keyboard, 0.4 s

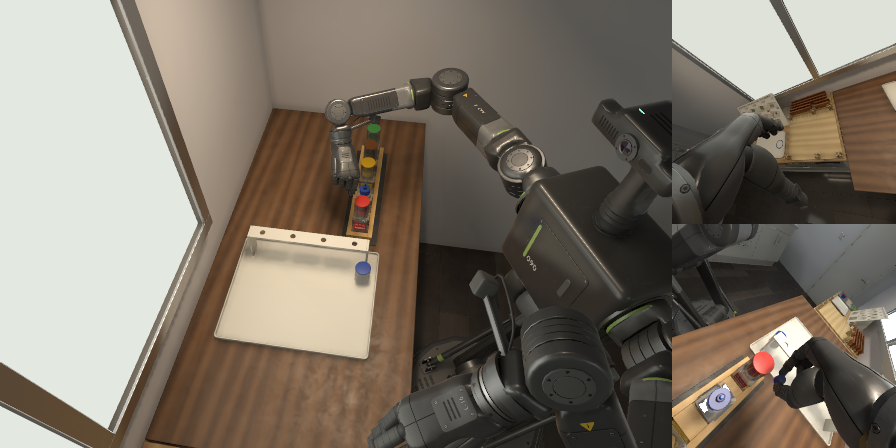R 41 966 882, 0 100 0, 20 0 -98, 2, tips 15 36 124, 15 61 125, 6 45 63, -10 42 56, -22 42 51. L 104 594 140, 1 100 0, 96 0 28, 96, tips 15 12 123, 21 -106 124, 4 -106 125, -13 -107 122, -28 -104 102. Base. Camera 1154, 0 79 61, 100 0 0

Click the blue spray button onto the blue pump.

R> d39 f14 w50 q12 x2 L> d1
